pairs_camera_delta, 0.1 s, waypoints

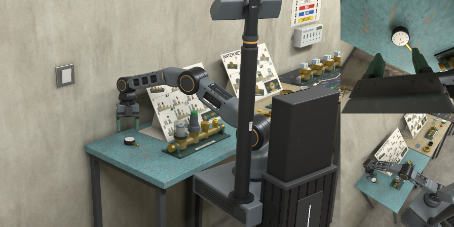R -187 61 2150, -1 99 17, 98 -2 21, 67. Camera 885, 0 -94 -35

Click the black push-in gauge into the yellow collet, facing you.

position x=+4 y=+22 z=+24 rotation rx=+2.5 ry=-8.5 rz=-5.1
